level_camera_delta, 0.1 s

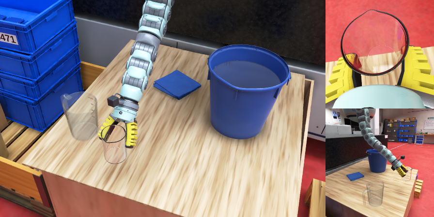R -119 720 688, -27 65 -71, -94 0 35, 60. Camera 1444, 2 65 76, 100 -2 0

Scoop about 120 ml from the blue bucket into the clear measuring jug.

R500485501500500500490
